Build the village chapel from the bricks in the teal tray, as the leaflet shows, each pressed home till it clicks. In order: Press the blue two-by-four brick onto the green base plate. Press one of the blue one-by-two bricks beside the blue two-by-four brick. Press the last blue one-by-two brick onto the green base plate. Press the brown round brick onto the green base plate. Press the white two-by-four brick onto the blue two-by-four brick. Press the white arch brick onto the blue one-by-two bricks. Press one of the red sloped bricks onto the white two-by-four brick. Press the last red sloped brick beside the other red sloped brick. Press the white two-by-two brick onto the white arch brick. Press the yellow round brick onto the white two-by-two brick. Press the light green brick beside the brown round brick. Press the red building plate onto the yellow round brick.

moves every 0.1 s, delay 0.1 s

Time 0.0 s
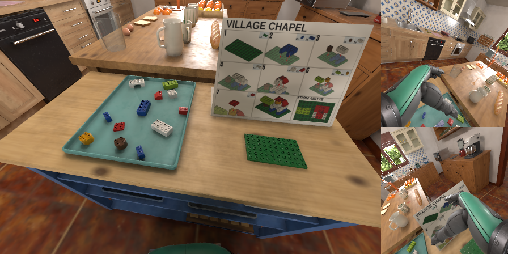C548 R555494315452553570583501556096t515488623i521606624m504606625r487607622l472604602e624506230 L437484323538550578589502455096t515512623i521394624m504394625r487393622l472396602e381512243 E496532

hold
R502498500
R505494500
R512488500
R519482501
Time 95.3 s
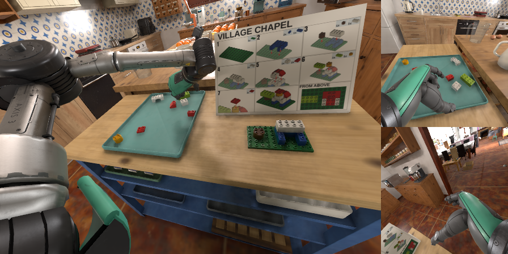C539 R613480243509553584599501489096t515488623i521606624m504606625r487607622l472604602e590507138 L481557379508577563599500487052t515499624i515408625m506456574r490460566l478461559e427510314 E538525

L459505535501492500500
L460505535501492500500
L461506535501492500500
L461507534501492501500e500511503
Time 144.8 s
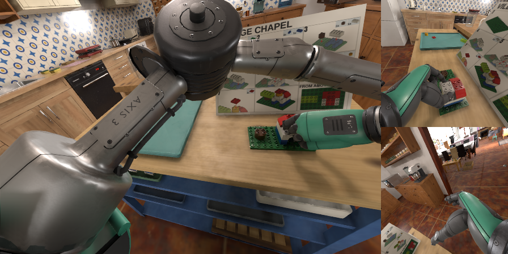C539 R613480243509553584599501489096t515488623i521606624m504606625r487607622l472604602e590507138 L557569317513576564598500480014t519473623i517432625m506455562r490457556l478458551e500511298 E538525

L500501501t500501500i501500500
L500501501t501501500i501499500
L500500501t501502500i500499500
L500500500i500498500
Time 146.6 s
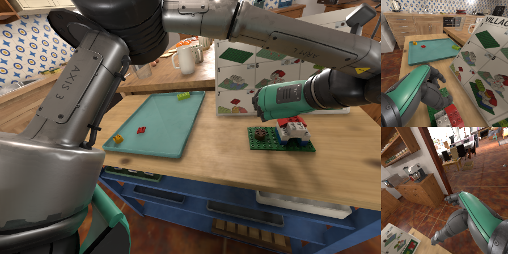C539 R613480243509553584599501489096t515488623i521606624m504606625r487607622l472604602e590507138 L542558331523577560593500464023t515480624i515426625m506457574r490459566l479460559e478495305 E538525

L456495532499510501500
L455497530500510501500t500501500
L454499528500511500500e431522512
L452499526499511500500t500501500i500499500e426539511
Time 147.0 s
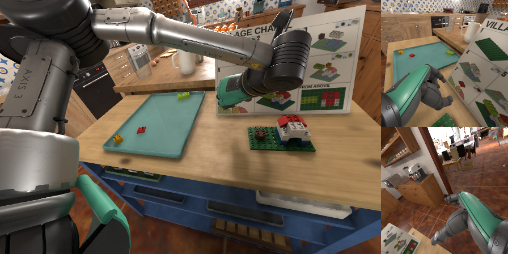C539 R613480243509553584599501489096t515488623i521606624m504606625r487607622l472604602e590507138 L523556345532578554586500449025t515481624i515425625m506457574r490459566l479461560e451494311 E538525

L450500524499510501500t500501500e427546503
L449500521500510501500t500501500e429549492
L449501517501510500500t500501500e433553482
L447502514500510500500
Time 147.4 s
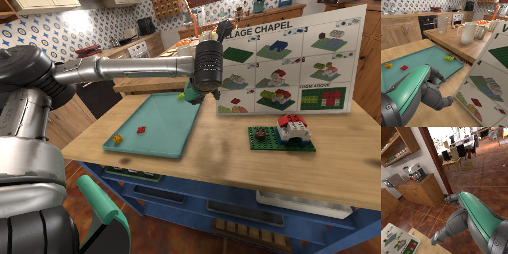C539 R613480243509553584599501489096t515488623i521606624m504606625r487607622l472604602e590507138 L502555355540579547576500435026t515482624i515424625m506457574r490459566l478461560e419513312 E538525

L446502511500510501500
L446502507500510501500
L445504504500510501500
L445504501500510500500
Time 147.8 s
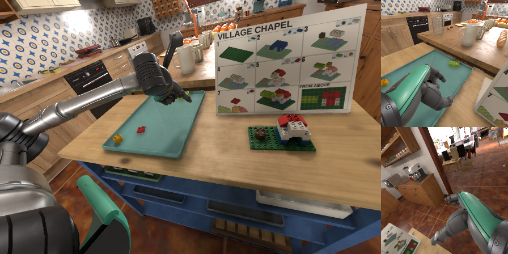C539 R613480243509553584599501489096t515488623i521606624m504606625r487607622l472604602e590507138 L480556359546579540565500424027t515482624i515424625m506457574r490459566l478461560e394535296 E538525

L446504498500510500500
L446504496499511501500e487539446
L446505495499511501500e494535449
L447506493500511501500e499528454
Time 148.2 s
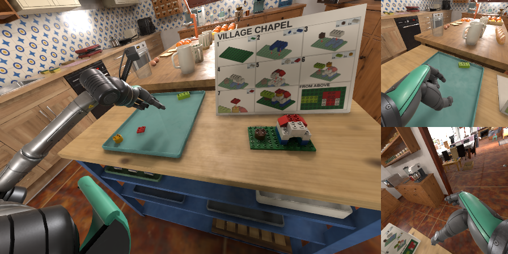C539 R613480243509553584599501489096t515488623i521606624m504606625r487607622l472604602e590507138 L457558359552579531552500414027t515483624i515424625m506457574r490459566l478461560e384555272 E538525

L447506491500511501500e501522458
L447506489500511501500e504518465
L448507488500511501500e502508468
L449509488499511501500e499499472
